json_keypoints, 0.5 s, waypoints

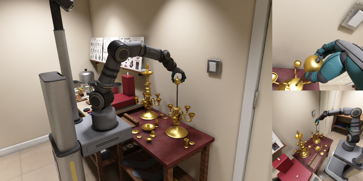R 574 -38 386, 15 27 -95, 87 -49 0, 39, tips 13 13 104, 20 65 105, 5 65 105. Base. Camera -271 -860 704, 51 80 -31, 83 -55 -6
{"arm": {"points": [556.1, -70.7, 499.5, 549.0, -23.7, 385.5, 600.0, -52.4, 385.5], "thumb": [12.9, 13.5, 104.5], "index": [19.7, 64.8, 105.4], "middle": [5.0, 64.5, 105.4]}, "base": [0.0, 0.0, 0.000]}

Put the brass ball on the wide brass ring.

{"arm": {"points": [555.7, -70.3, 384.9, 555.2, -26.9, 270.9, 593.3, -48.4, 270.9], "thumb": [14.7, 32.7, 100.3], "index": [19.1, 54.6, 103.2], "middle": [5.1, 54.7, 102.9]}}
